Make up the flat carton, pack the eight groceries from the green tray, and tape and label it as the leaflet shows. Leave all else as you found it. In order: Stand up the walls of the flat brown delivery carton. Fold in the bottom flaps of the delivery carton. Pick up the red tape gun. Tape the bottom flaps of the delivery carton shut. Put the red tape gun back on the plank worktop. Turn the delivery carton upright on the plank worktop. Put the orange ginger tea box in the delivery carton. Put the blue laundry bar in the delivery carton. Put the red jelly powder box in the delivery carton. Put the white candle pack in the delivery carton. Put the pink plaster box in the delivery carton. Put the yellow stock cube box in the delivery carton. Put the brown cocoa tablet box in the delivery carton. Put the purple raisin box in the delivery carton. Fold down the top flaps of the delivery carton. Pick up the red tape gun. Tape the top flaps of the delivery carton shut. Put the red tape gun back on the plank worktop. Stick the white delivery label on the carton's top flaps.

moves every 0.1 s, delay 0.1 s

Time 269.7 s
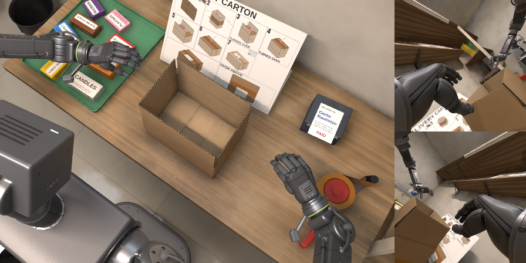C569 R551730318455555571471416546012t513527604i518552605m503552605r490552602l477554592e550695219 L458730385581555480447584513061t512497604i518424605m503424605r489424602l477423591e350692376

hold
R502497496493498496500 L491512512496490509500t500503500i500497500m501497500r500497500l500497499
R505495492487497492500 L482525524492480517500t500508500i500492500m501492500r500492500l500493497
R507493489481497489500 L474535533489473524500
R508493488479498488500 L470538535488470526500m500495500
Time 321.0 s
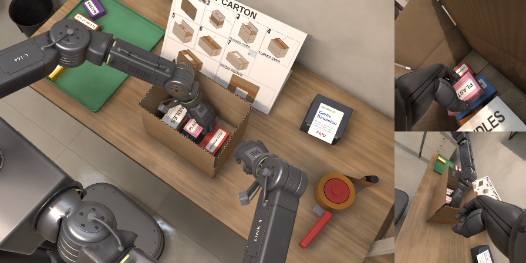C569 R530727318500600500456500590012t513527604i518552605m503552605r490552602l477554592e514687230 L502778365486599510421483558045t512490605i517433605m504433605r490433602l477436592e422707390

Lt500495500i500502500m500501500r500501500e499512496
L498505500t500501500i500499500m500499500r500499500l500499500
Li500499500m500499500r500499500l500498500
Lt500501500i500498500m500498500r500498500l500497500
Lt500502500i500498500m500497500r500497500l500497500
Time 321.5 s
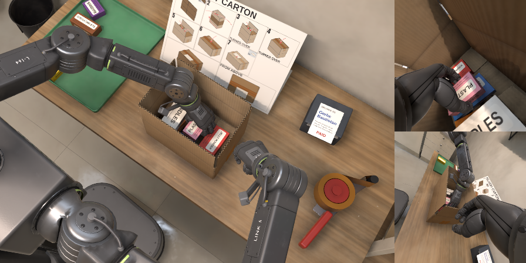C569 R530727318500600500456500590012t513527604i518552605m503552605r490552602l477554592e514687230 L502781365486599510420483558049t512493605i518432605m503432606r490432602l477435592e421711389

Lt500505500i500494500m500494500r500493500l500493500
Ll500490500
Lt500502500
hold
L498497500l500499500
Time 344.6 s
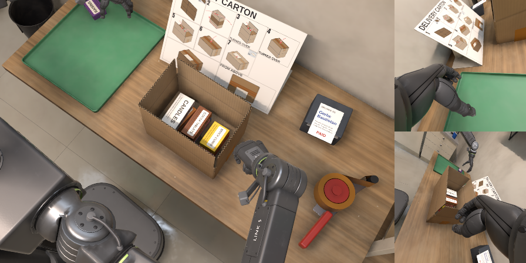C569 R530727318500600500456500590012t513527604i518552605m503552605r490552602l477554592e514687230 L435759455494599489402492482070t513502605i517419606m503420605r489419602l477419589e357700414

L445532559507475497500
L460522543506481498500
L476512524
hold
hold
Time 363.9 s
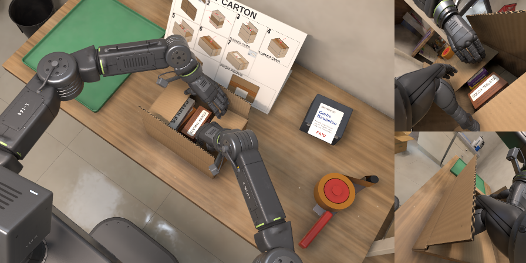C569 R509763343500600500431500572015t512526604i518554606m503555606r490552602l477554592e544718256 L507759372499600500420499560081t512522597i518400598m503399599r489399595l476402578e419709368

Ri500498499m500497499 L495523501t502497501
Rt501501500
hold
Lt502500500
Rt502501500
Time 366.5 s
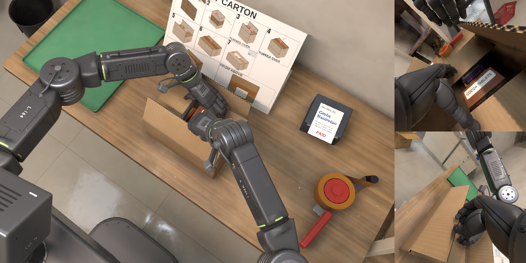C569 R506742344511598514425499566011t510529603i517552605m502554606r490552602l477554592e545710256 L507765372500600500420500559081t513522597i518400598m503399599r489399595l476402578e419714367

R503534508522498485500t505496502m502496498e501518484
R498534502516498489500
R494534496507498496500t507495502m502495497 Lt499499500
R492532492498499502500t505496502 Lm499501501
R493527491491499507500 Lt498500500
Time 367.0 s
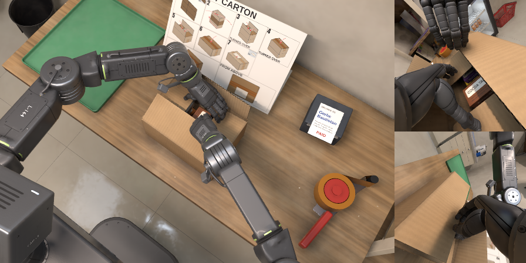C569 R509753349529587539424496565011t512528604i517551605m502553606r490552602l477554592e546716250 L506765372500600500420500560081t515522597i518400598m505399598r489399595l476402578e419714368

R496519494486500510500t505497501m500501501 Lt498500500
R497515496485500511500 L497489501500498500500t498500501
R498512498487500509500t505498500m500502501 L493467500500495500500
R498509499491499507500i501501501 L489446498500492500500m499502501
R498508498t505499500 L486432496500490500500m499500500
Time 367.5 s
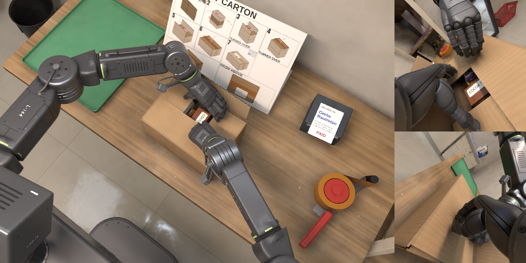C569 R507760346519595526425497566013t512525605i517551605m504551605r490552602l477554592e545718252 L506762372500600500419500558081t513522597i518400598m504399599r489399595l476402578e417712369

R498508498497500502500t505500500e499504502 L487433503499485500500t500494503i500506504m500506504r500505503l500504503e478463509
Rt506501500e499502503 L490442517499478500500t500489506i500511507m500511506r500510506l500509507
L493457532499471500500t501489506i500513507m500512506r500511506l500510508
Rt506502500i501503501 L497471544500466500500i500514505m500513503r500511504l500510508
L498485548500464500500t500492502i500512502m500512501r500511502l501509506
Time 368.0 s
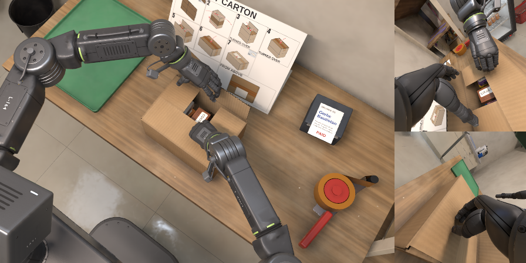C569 R507761346515596522425497566013t512525605i517550605m504551605r490552602l477554592e545718253 L502739376500600500407500537081t512513602i518409603m503409604r489407600l476409583e409699372

Rt507503500 L499496548500465500500t500488502i500506501m500510500r500507501l501508504
Ri502504501 L497510536500472500500t500491501i500503500m500505500r500505500l500504502
Rt507504499 L495524519501482499500t500496500i500503500m500502500r500505500l500503501
L492529502i500499500l500502501e489506503
Rt507504499 L489521490t500495501i500502500m500503500e487504504
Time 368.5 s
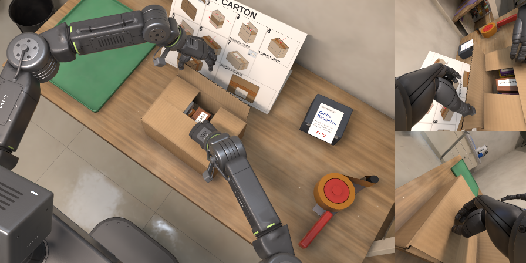C569 R507761346516596522425497566013t512525605i518551605m504551605r490552602l477554592e545718253 L501738392500600499400500496067t513500605i518421606m503422605r489419602l477419589e407696373

L487511484500499500500t500498500i500501500m500501500e484499503
Ri501504501 L485505480t500495501i500502500
Rt506504499 L484504478t500490500i500504500m500502500
L483507476t500482500i500508501m500505500r500505500l500504501
L482512475
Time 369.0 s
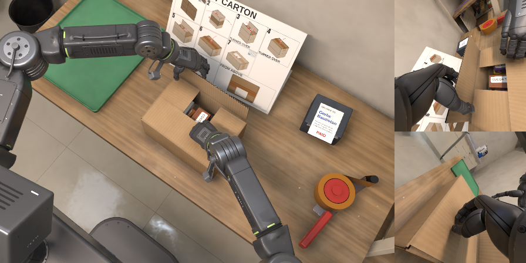C569 R507761346515596522425497566012t513526604i518551605m504551605r490552602l477554592e545718253 L497744387501600500400501493061t513496605i517422606m503423605r489422602l477421590e400696374

Ri502504502 L482516475t500509499i501501500m500498500r500499500l500499500
L482522476r500497500
Rt505503500 L484526479i502501499
Rt503502500 L487529482m500498500
Rt502502500 L490531486i503505501e497510501
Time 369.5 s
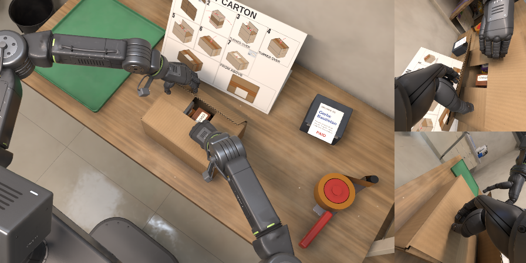C569 R507760346515596522425497566010t515528604i518550605m504551605r490552602l477554592e545718253 L490749378502600500400502492063t513497605i516419605m503423605r489422602l477421590e392697375

Rt502501500i502506501 L493531489e500509500
Rt501501500 L495529493i503505501
Rt501500500 L497525496
Rt501500500i501506502 L499520498
L499515499i501503501
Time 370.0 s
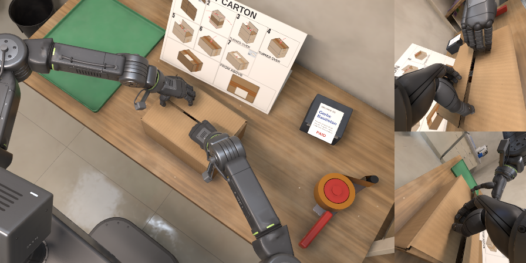C569 R507761346515596522425497566009t515529604i518551605m504551605r490552602l477554592e545718253 L487759374501600500400501492064t513499604i519423605m503423605r489422602l477421590e391701375

Rt500499501i501506502 Li499500500
Li498498500
Rt500498501 Lm502499501
Rt499497501 Li498497500
Ri501507502 Li499498500
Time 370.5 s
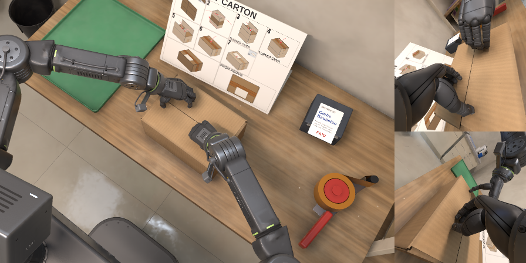C569 R507760346515596522425497566009t514529605i518551605m504551605r490552602l477554592e545718253 L487761374501600500400501493064t512499604i518423605m502423605r489422602l477421590e391701375

R501506499t499494500i502509501m500502500r500502500l500502500
R506492495t499488500i502516501m500508500r500507500l500507500 Lm502499501
R512478492500500502500t499480499i502523500m500513500r500512500l500511500 Li501501500
R517479493505501511500t499478499i502528498m500515500r500511500l499515500
R522488497511504521500t500488500i499510499m500512500r500511500l500512500
R529502501517509527500t500496500i498499500r500508500 Lm502498502
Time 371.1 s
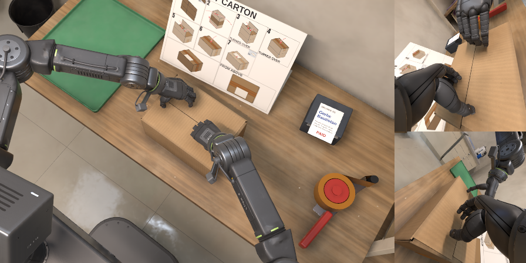C569 R509756344512597523425494566042t513513604i519572606m504563605r490562602l477564592e546717250 L487761374501600500400501492065t513500604i518422605m503423605r489422602l477421590e391701375

R537507504521514528500i498492501
R545508503523520526500t500502500 Lt499499501m502498502
R549508501523525524500
R551509499521528522500 Lm502497502
R550510497520531521500
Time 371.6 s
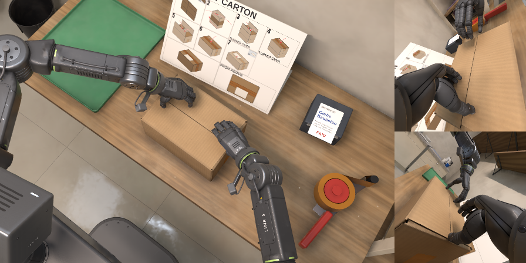C569 R522757345486586548447452570048t512509604i518570606m504570605r490570602l477572592e545727236 L487761374501600500400501492064t513499605i518423605m503423605r489422602l477421590e391701375

R546510494518532520500 Lt499500500m501498501
R542511492517533519500 Lt500495500i500503500m500501500
R537511490515534519500 Lt500489500i499507500m500503499
R533512489514534520500 Lt500484500i499508500m500504500
R530512487513535520500 Lt501487500i500504500m501503500
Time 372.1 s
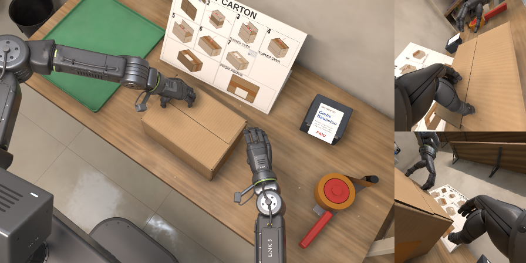C569 R540759344490567573494426567048t512509604i517570606m504570605r490570602l477572592e537742224 L487761374501600500400501492063t513499605i518425605m503423605r489422602l477421590e391701375

R529512485513535520500 Lt501490501i500503501m501501501
R529513482513535519500 Lt501493500i500501500
R529513479513536519500e450546496 Lt501495500i500499500m500500501
R530512476512536518500e449542500 Lt501497500
R530511474512537518500e450537505 Li500498500
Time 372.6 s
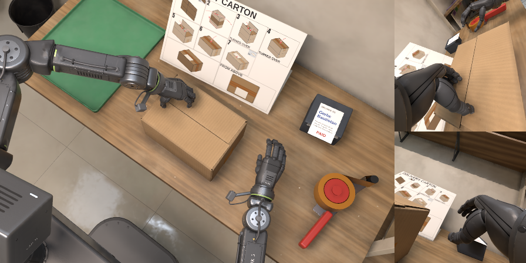C569 R552763338511553584541420544048t512509604i517570606m504570605r490570602l477572592e521760219 L487761374501600500400501493061t512498605i517426605m503424605r489422602l477421590e391701375

R530510472512537518500 Lt501498500
R530510471511537518500
R530509469511537518500 Lt501499500m501499500
R531509467511536518500 Li500497500
R532508464510536519500e469516525
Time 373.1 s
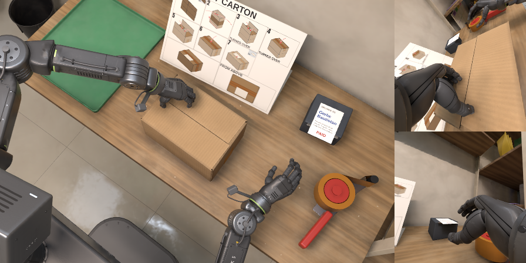C569 R565766327539545580572431504048t512509604i517570606m504570605r490570602l477572592e503772223 L487761374501600500400501493061t512499604i517426605m503424605r489422602l477421590e391701375

R533509462510535520500e477511526 Lm500499501
R535509459510534522500e485507526
R536510457510533525500e492504526
R538510454510530527500
R537510453510527530500
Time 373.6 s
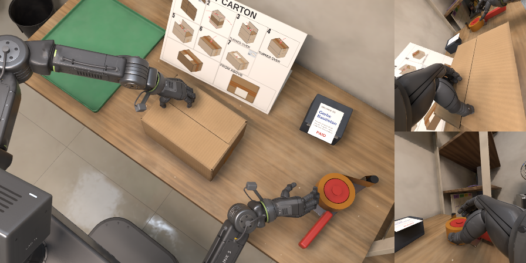C569 R579769312560549563580455459048t512509604i517570606m504570605r490570602l477572592e494777232 L487761374501600500400501493062t512498604i517426605m503423605r489422602l477421590e391701375

R536508452511524532500
R532506455512520532500
R522504468509513524500
hold
R504501493502503506500
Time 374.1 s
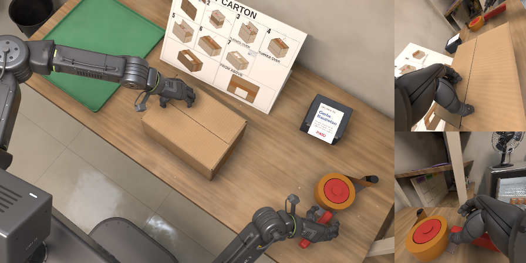C569 R592773293555564554573495432048t512509604i517570606m504570605r490570602l477572592e498775239 L487761374501600500400501493062t512499604i517426605m503424605r489422602l477421590e391701375

R501500498
Re503499498
hold
hold
hold
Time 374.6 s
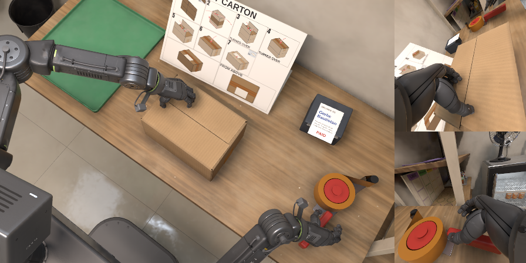C569 R593773292553565554571500430048t512509604i517570606m504570605r490570602l477572592e500775240 L487761374501600500400501493062t512499604i517426605m503424605r489422602l477421590e391701375

hold
hold
hold
R501501501
R502501501
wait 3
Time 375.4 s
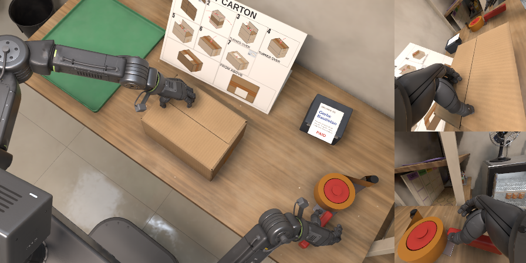C569 R593773292553566554571500430048t512509604i517570606m504570605r490570602l477572592e500775240 L487761374501600500400501493062t512499604i517426605m503424605r489422602l477421590e391701375

R500518503
R501535506500499500500
R500540506
R500532504t500503500i500498500m500497500r500497500l500498500
R499519502t500505500i500495500m500495500r500495500l500496500
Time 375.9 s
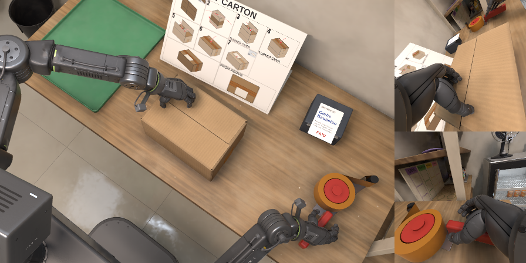C569 R594782293553566554572500430048t512509604i517570606m504570605r490570602l477572592e498775240 L487761374501600500400501493062t512499604i517426605m503424605r489422602l477421590e391701375

Rt500505500l500496500
Rt500505500i500495500m500495500r500495500l500496500
Rt500504500i500494500m500495500r500495500l500501500
Rt500504500i500494500m500495500r500495500l500502500
Rt500504500i500494500m500495500r500494500
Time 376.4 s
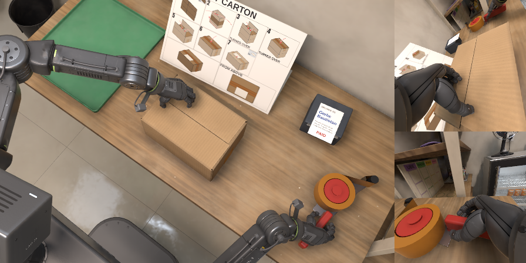C569 R593786294553566554572500430034t513516604i517562606m504562605r490563602l477568592e497776240 L487761374501600500400501493062t512498604i517426605m503424605r489422602l477421590e391701375

Rt500504500i500494500m500495500r500494500
Rt500504500i500494500m500495500r500494500l500501500
Rt500504500i500494500m500495500r500494500
Rt500504500i500499499m500495500r500494500
Rt500504500m499500500r500500499l500501500
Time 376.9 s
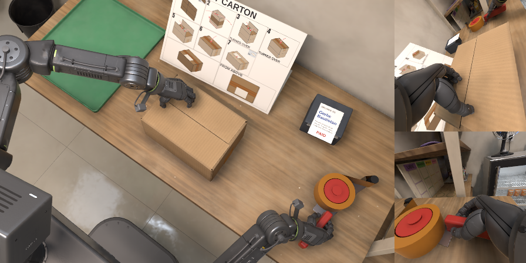C569 R594786293553566554572500430022t513521604i518555606m504556605r490555603l477570592e497776240 L487761374501600500400501493062t512498604i517426605m503424605r489422602l477421590e391701375

Rt500504500r500501499
Rt500507498i500494499m500497499r500497499
Rt502522492i500485496m500492497r500496499l500499500
Rt504534483i499478492m501488496r500494498l500498500
R500499500t505537480i499477490m501488495r501493498
R500491500l500498500
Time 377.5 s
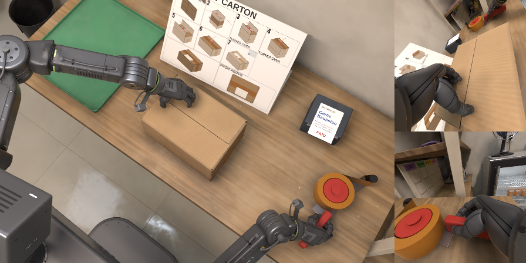C569 R594786294553566554572500430016t513525604i517553605m503554605r489554602l477569592e497776240 L487761374501600500400501493062t512498604i517426605m503424605r489422602l477421590e391701375

R500481500m500488495
R500472500i501477490e508497501
R500468501500499498500l500499500e509497500
R498470507495495489500e506498494
R495474514490490480500e502500487
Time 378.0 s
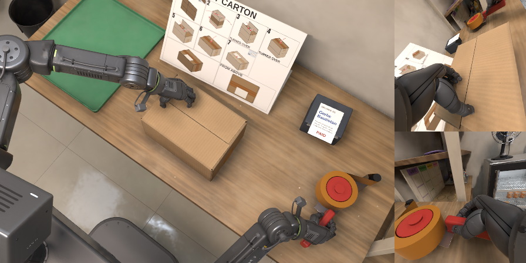C569 R594778294553566553572499431016t512525604i516554605m503554605r490554602l477567592e499775240 L487761374501600500400501493062t512499604i517426605m503424605r489422602l477421590e391701375

R492478520486485472500e499501480
R489480523485481469500e499500476
R487481524485479469500e501499473
R486482523485477470500e504496470
R486483521485475471500e509494468
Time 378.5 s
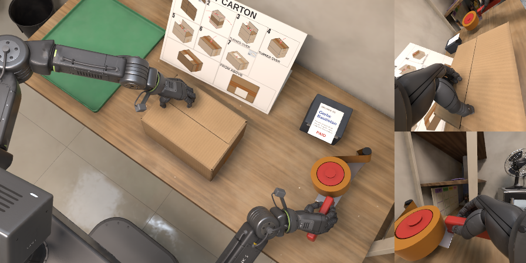C569 R591769302563556554577459451016t512525604i516553605m503554605r490554602l476567592e500775233 L487761374501600500400501493062t512499604i517426605m503424605r489422602l477421590e391701375

R486483519485473472500e513490466
R487483517485472474500e517487465
R488483515485472475500t507537479r500494498l500499500e521483467
R488482515484471476500
R489482514483471477500
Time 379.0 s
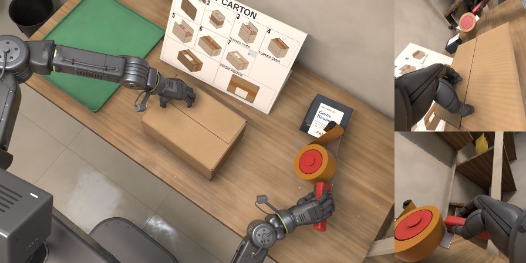C569 R586762309560546565566425492016t512524604i516552605m503553605r489554602l476567592e505771220 L487761374501600500400501493062t512499604i517426605m503424605r489422602l477421590e391702375

R489480514482470478500
R488480514482470478500
R488479514481471478500
R487479514481471479500
R487478514480472478500
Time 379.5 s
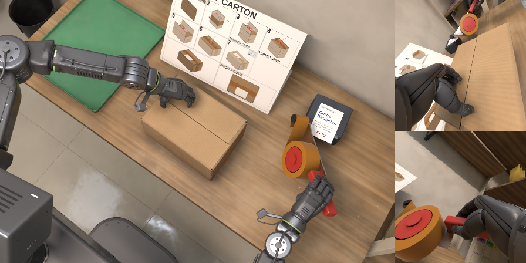C569 R581755316546549574535413535016t512524604i516552605m503553605r489553602l476566592e517759210 L487761374501600500400501493062t512499604i517426605m503424605r489422602l477421590e391702375

R486476513480472478500
R484476511480473478500
R483475509480473478500e527462501
R481474508480473477500e525463504
R479474507480473477500
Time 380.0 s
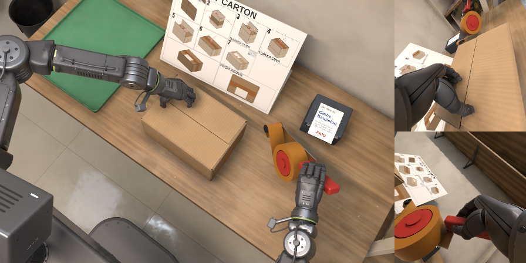C569 R574747321534558574491424564015t513524604i516553605m503553605r489553602l476566592e531742207 L487761374501600500400501493062t512499604i517426605m503424605r489422602l477421590e391701375

R475473506480473477500t506537480m501490496l501498500
R470471506481473477500
R464469505481473477500
R458468505480474477500
R454466504479476476500
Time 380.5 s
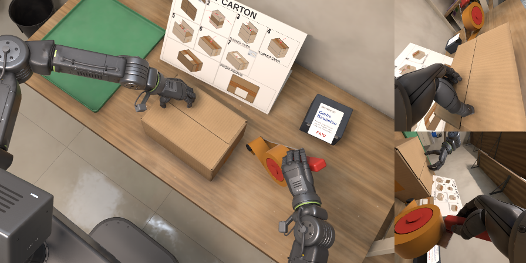C569 R563738323528568567445454570015t514525604i516553605m503553605r489552602l477565592e539729210 L487761374501600500400501493062t512499604i517426605m503424605r489422602l477421590e391701375

R454466504480478476500
R460474508486485481500t502536480i501476489r500498500l500499500
R467483513492492489500
R472492518t499536480i501475488
R475496520r500497500l500499500
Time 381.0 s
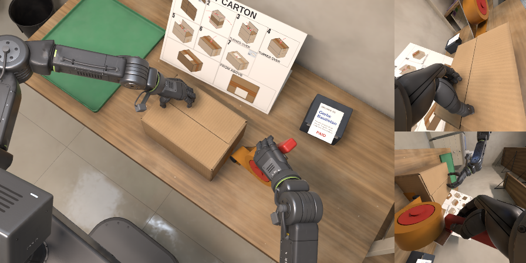C569 R547728326532575558422486561015t517526604i516554605m503552605r489551602l477564592e544722219 L487761374501600500400501493062t512499604i517426605m503424605r489422602l477421590e391701375

R478497519
R481498517
R483498516t500535481i500475489r501494498l500499500
R484499515
R484498515
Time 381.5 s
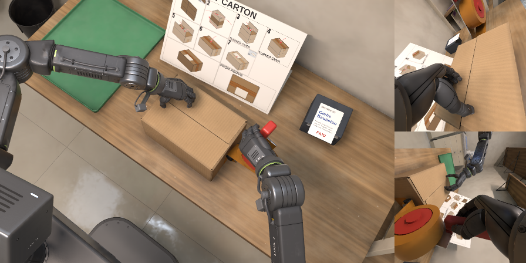C569 R539728333532575558422487561015t513525604i517553605m503553606r489553603l477563592e545725227 L487761374501600500400501493062t512499604i517426605m503424605r489422602l477421590e391701375

R484499515
R484498515t504538480i500479490l500499500
R485499515
R488499511t507540480i500483492m500492496
Ri499485493m500493496
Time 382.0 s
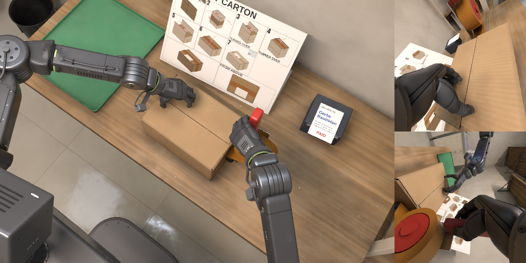C569 R534728339533575558422488561016t508520604i518547604m503551605r490553603l477563592e545726234 L487761374501600500400501493062t512499604i517426605m503424605r489422602l477421590e391701375

Rt510542479i498488494
Ri497490495l499498500
Rt511542479i498488494
Ri499487494
R496497502t512542478l499498500
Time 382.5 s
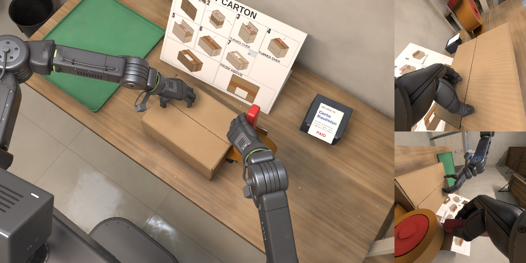C569 R533728340534575557422489561016t508520604i517547604m503551604r490553603l476562592e545726236 L487761374501600500400501493062t512499604i517426605m503424605r489422602l477421590e391701375

R494495504502499503500m500494497
R493490505i500486493r500491497
R494486505t513543478l500498500
R495483503l499497500
R497481502i502486493m501495498
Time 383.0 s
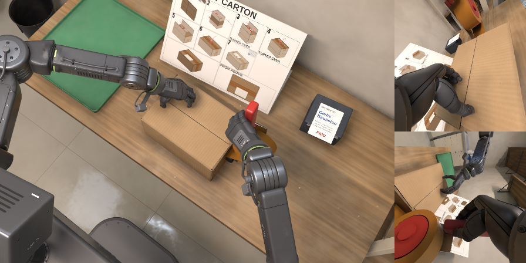C569 R532726341533575557421489561016t508519604i515546603m503550604r489553603l476562592e545726238 L487761374501600500400501493062t512499604i517426605m503424605r489422602l477421590e391701375

R497480502502499503500
R497480502t514544478
R491482506499498499500t513544477i497490495
R479485514494496492500i496491496
R468491522489495485500r501491496l499498500e499476544
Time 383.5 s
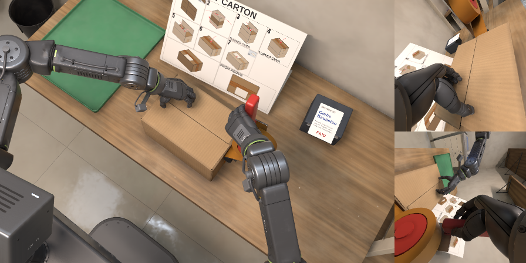C569 R531719342534575557420491560017t511519605i519547604m503550604r489553604l476561592e546723241 L487761374501600500400501493062t512499604i517426605m503424605r489422602l477421590e391701375

R461496528486496481500i499487494e497464551
R459501530485498479500e494457551
R459506529485500479500e489452552
R466504524488500483500e487457544
R477497515492500489500l500498500e490466527
